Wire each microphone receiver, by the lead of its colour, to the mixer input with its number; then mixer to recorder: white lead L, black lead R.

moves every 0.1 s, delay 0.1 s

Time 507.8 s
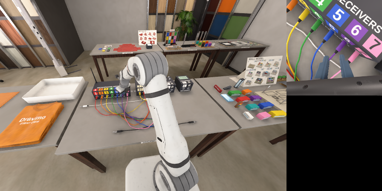C543 R450639404473594519555499583024e504537323

R443501489500483501500
R443501489500483500500
R443501489500484500500
R444501489500484501500
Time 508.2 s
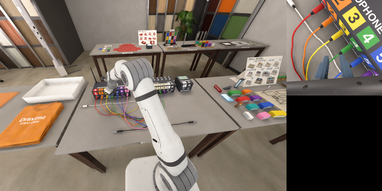C543 R429639400470594512536500593024e496542325

R444501489500483501500
R444501489500483501500
R443501488500483501500
R444501488500483501500
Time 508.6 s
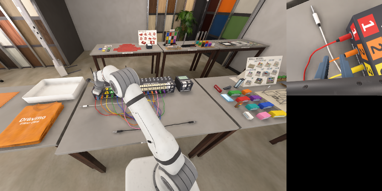C543 R405640396467594504512500599024e483552327

R444501489500484501500
R447502490500485501500
R450501491500485501500
R466500493500490501500
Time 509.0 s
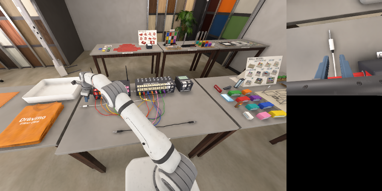C543 R382640391467594496489500599024e470569330

R485500497500496501500
hold
hold
R503518500500501500500
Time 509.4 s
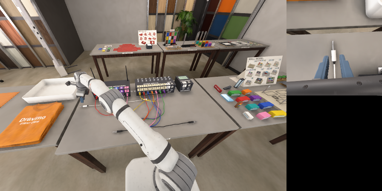C543 R375640390466594494482500598024e464581331

R506534499500503500500
R505536499
R502527499
R501519499
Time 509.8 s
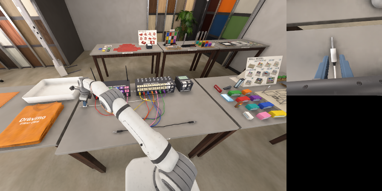C543 R377652389466594495485500599024e464580331

R500512500
R500505500
hold
hold
R500502500500500500477
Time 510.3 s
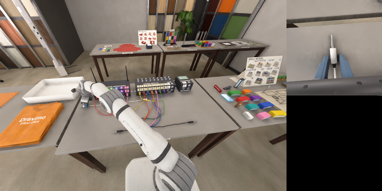C543 R377657389466594495485500599023e464582332

hold
hold
hold
hold
hold
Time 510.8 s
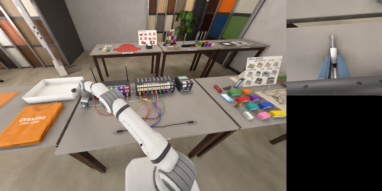C543 R377657390466594495485500599013e464582331

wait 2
R501483499500501500500
R502463498500502501500
R505447496500503503500
R508447494499505505500
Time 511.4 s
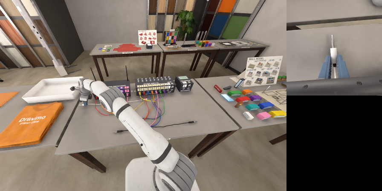C543 R378650389465594496486499599013e465577330

R511446492499507507500
R514445490499509509500
R516444489499509509500
R515446489500509509500
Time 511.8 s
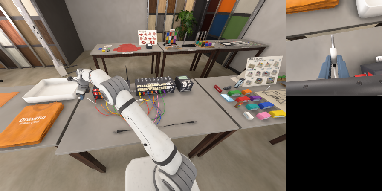C543 R382627386456590499496500600013e474558324

R515446489500509509500
R515445489500509509500
R516445490501509509500
R515446491501510509500
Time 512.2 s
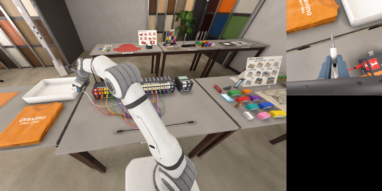C543 R389604381444583505509500600013e486540314

R516446491502510509500
R516445490502509509500
R516445490502509509500
R516445490503509509500
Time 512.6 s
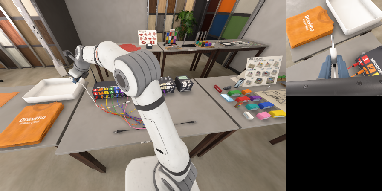C543 R395581377435574516523500597013e499528303

R515446491503509509500
R516446491503510509500
R516446491504510509500
R516445491504509509500
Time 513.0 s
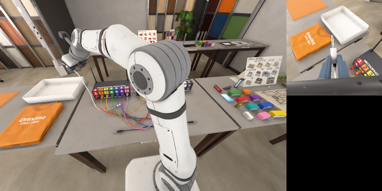C543 R402558373428564528537500593013e510521292

R516444491504509509500
R517445491505510508500
R519445491505510508500
R522446491505510508500
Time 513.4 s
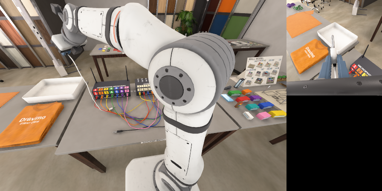C543 R409535369426552542550500587013e520517282

R529451494505511507500
R536456497505512506500
R544464500504513505500
R550473503503513503500
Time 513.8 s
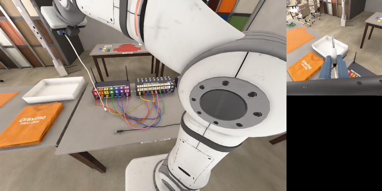C543 R421514366429541557563500578013e529515273

R555483506502513502500
R558490508501513501500
R559495509501513500500
R559498509500513499500
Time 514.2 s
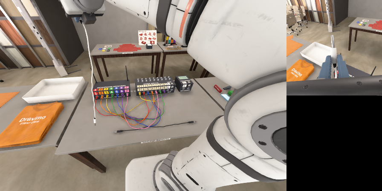C543 R444506368439536571576500565013e539515263

R559500509500513499500
R559500510500512500500
R559500510500512500500
R559500510499513500500
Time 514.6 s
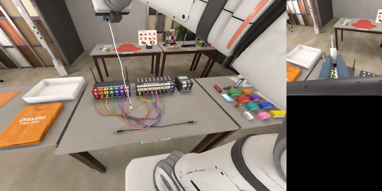C543 R469505372453536581586500550013e545517253

R559500509499513499500
R560499509500512499500
R560500510500512500500
R560500510500513500500
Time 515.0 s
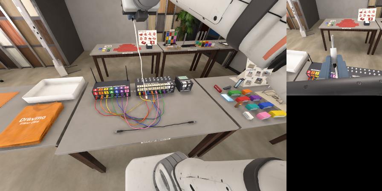C543 R494505375468536588594500535013e544518245

R560500509500513499500
R560499509500512499500
R560499509500512500500
R560500509499513500500
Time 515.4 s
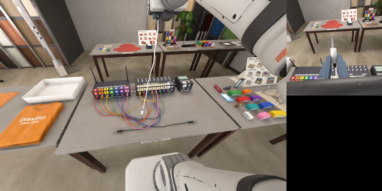C543 R519505379484536592598500518013e538519240

R561500509499513500500
R561499509500513500500
R561500509500512499500
R561500508500512499500
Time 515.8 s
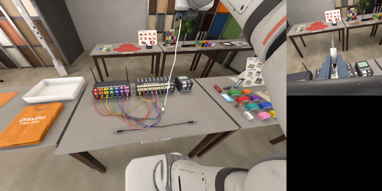C543 R544504382500536593600501500013e531518243

R561500508500513500500
R560500508500513500500
R560500509500512500500
R561499508500512500500
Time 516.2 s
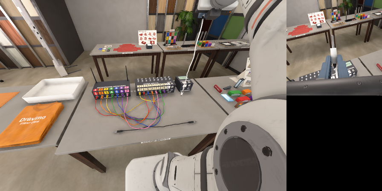C543 R569504385517536592598500482013e528517251

R561500508500513499500
R560500507500513499500
R560500507500512500500
R561500507500512500500
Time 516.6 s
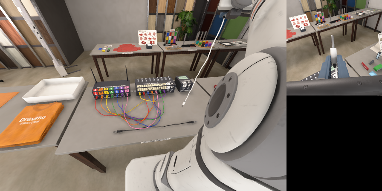C543 R594504388533536587594500465013e531515262

R561500508500513499500
R559500507500513499500
R559500506501512500500
R558502507500512500500
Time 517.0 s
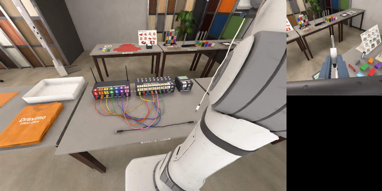C543 R619503391548537580586500449013e539515275

R548510509498510501500
R532520511497507502500
R501530511495500504500
R473537510493494505500
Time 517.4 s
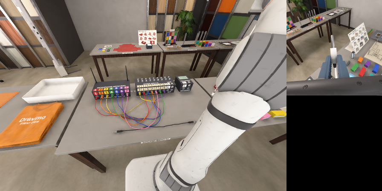C543 R639508394557539572578500438013e549518286

R458540509492491505500
R457541509492491505500
R459544509492491506500
R461545508492490505500
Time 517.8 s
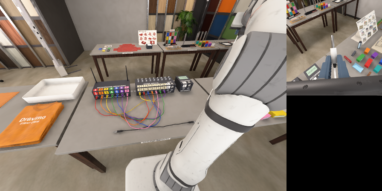C543 R625524398547551572584499446013e545517283

R464546507492490505500
R466548507491491505500
R468550507491491504500
R469550506491490504500
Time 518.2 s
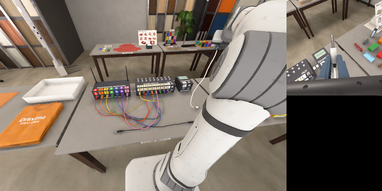C543 R610544402533562571591500458013e542516282

R471551505491490504500
R473551504491491503500
R473552504491491503500
R474553504491491503500
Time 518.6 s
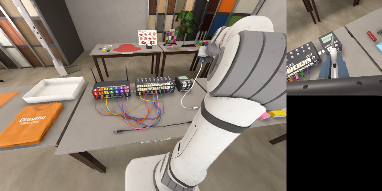C543 R597566404521572566596500471013e542516284

R476553504491491502500
R477553504491491502500
R477553503491491502500
R479550502492492501500
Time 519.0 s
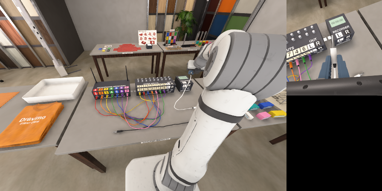C543 R587588406510581558599500483013e544518291

R487531501495495501500
R495510500498498500500
hold
hold
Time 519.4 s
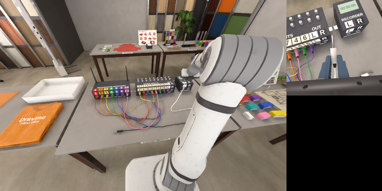C543 R581602407505585552600500491013e546520296

hold
R491522501497496501500
R482544502493493501500
R478555504491491500500
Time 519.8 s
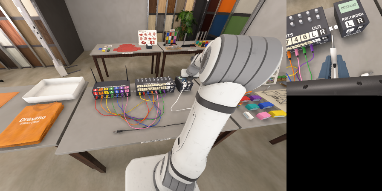C543 R580605407504586551600500493013e546520298

R478553504491491500500
R478552503491491500500
R479552504492492500500
R484545508494494499500
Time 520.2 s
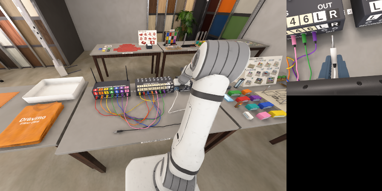C543 R571628409498592539600500506013e548525311

R490536511496496499500
R494528515
R497524516
R498514510
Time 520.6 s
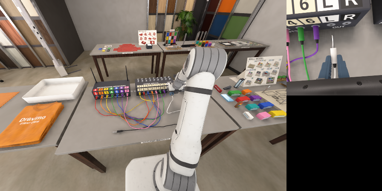C543 R566645413496595532599500513013e549533324

hold
hold
hold
hold
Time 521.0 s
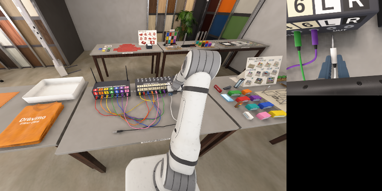C543 R565648416496595532599499513013e549535327

hold
hold
R500500501
R500500504
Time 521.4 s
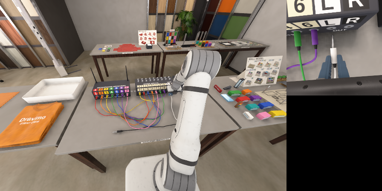C543 R565648416496595532599500513013e549535327

R499500507499499501500
R498500509
R498500511
R498500511
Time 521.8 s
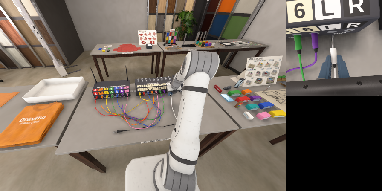C543 R565648418495595531599501513013e549537329

R499500513
R499500515
R498500515
R498500516
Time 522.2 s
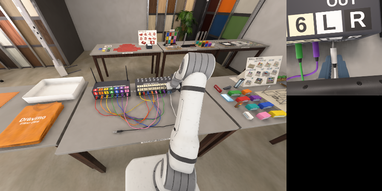C543 R564648423495595531599501514013e549539332

R498500517
R498500518
R498500516
hold
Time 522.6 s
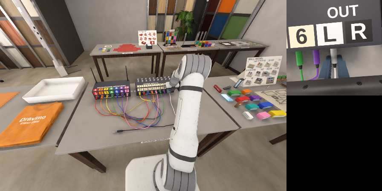C543 R563649427495595530599501514013e549542336

hold
R500500505
R500499499
R500499498
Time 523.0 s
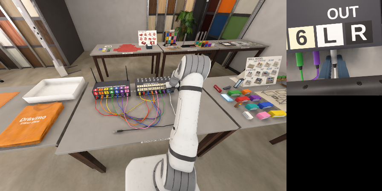C543 R563649428495595529599501514013e549542336

R500499498501500500511
hold
hold
hold
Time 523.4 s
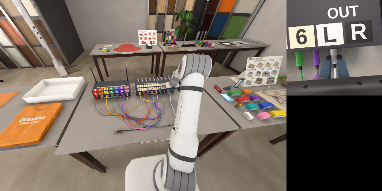C543 R563649427495595531599500513016e549541334

hold
hold
R502484494500501500500
R506470488500502500500
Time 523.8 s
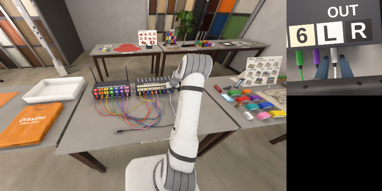C543 R564648426495595531599501513024e549541334

R517470479501505500500
R529482473501509500500
R536493469500512500500
R539499467500513500500
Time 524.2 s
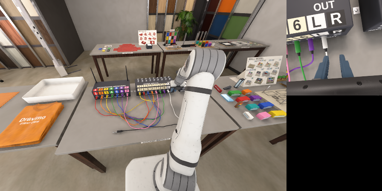C543 R572638417498594533600501504024e550534324

R540502467500513499500
R540502467500513499500
R539502467500513500500
R540502467500514500500
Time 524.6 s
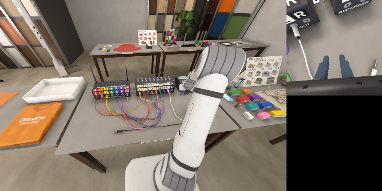C543 R589639403505594533599500485024e555529316

R540502467500514499500
R539502467500513499500
R539503466500513499500
R538503469500512500500
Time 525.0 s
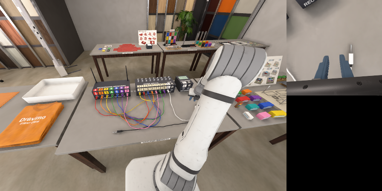C543 R606640389511594532594500466024e559527310

R524501480500508500500
hold
hold
hold
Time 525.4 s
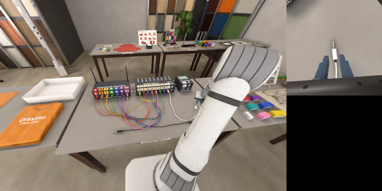C543 R614640382514594531590500457024e563527307

R500519499500498500500
R499536498500497500500
R500539499500497500500
R500529499
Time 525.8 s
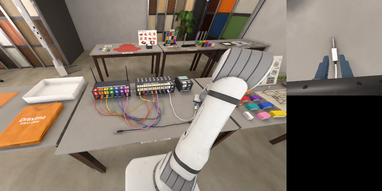C543 R614650381514594531591500459024e565529310

R500519499
R500512500
R500505500
hold
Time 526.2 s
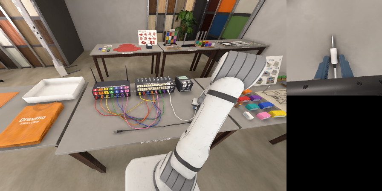C543 R614657382514594531592500460024e569533314

hold
R499501499500500500476
hold
hold
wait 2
